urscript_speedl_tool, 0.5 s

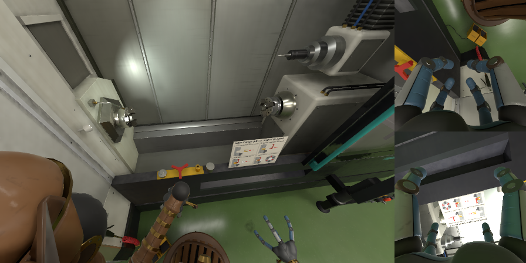R 484 1048 157, -13 34 93, -54 -81 22, 195, tips 0 -110 179, 110 0 179, 0 109 179, -109 0 179. L -147 881 245, -26 96 9, 43 20 -88, 52, tips 0 36 179, 36 0 179, 0 -36 179, -36 0 179. Base. Head 14 46. Camera 1334, 0 72 70, 100 0 0

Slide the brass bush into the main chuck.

speedl(in_tool([-0.001, 0.000, 0.002, 0.00, 0.00, 0.00]), a=5) # right
rq_move(0) # right
set_thumb([0.000, 0.000, 0.000]) # right
set_index([0.000, 0.000, 0.000]) # right
set_middle([0.000, 0.000, 0.000]) # right
set_ring([0.000, 0.000, 0.000]) # right
speedl(in_tool([0.002, -0.002, 0.001, 0.00, 0.00, 0.00]), a=5) # left
rq_move(187) # left
set_thumb([0.000, 0.000, 0.000]) # left
set_index([0.000, 0.000, 0.000]) # left
set_middle([0.000, 0.000, 0.000]) # left
set_ring([0.000, 0.000, 0.000]) # left
set_base([0.280, -0.043, -0.077])
set_head([0.00, 0.00])
